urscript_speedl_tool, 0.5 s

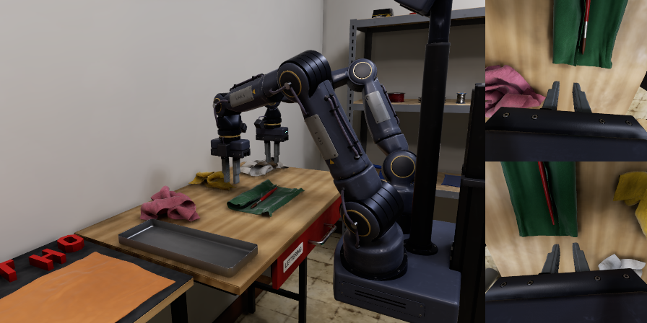R 101 312 1301, 0 100 0, -86 0 51, 22. L -43 308 1048, 0 100 0, 86 -1 -51, 23. Base. Camera 1219, -1 24 97, 100 3 0

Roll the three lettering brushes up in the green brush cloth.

speedl(in_tool([0.014, -0.038, 0.077, 0.00, 0.00, 0.00]), a=5) # right
rq_move(204) # right
speedl(in_tool([0.047, 0.031, 0.085, 0.00, 0.00, 0.00]), a=5) # left
rq_move(202) # left
set_base([0.000, 0.000, 0.000])
